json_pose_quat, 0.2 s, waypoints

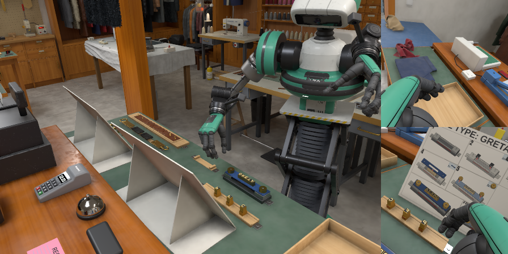R 497 -223 962, 14 31 -94, 98 -18 9, 40, tips 15 19 125, 23 74 126, 7 75 125, -10 40 66, -22 39 59. L 528 148 1226, 62 -47 -63, -58 -81 4, 96, tips 15 12 123, 21 -106 124, 4 -106 125, -13 -107 122, -28 -104 102. Camera 1339 213 1499, -76 -50 -42, -53 85 -5
{"right": {"position": [0.497, -0.223, 0.962], "rotation": [0.074, -0.752, -0.636, -0.157], "gripper": 0.040, "thumb": [0.015, 0.019, 0.125], "index": [0.023, 0.074, 0.126], "middle": [0.007, 0.075, 0.125], "ring": [-0.010, 0.040, 0.066], "little": [-0.022, 0.039, 0.059]}, "left": {"position": [0.528, 0.148, 1.226], "rotation": [0.149, 0.862, -0.269, 0.404], "gripper": 0.096, "thumb": [0.015, 0.012, 0.123], "index": [0.021, -0.106, 0.124], "middle": [0.004, -0.106, 0.125], "ring": [-0.013, -0.107, 0.122], "little": [-0.028, -0.104, 0.102]}}

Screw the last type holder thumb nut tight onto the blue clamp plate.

{"right": {"position": [0.510, -0.238, 0.978], "rotation": [0.094, -0.704, -0.672, -0.207], "gripper": 0.041, "index": [0.024, 0.073, 0.126], "middle": [0.006, 0.075, 0.125], "ring": [-0.010, 0.040, 0.065], "little": [-0.021, 0.039, 0.059]}}
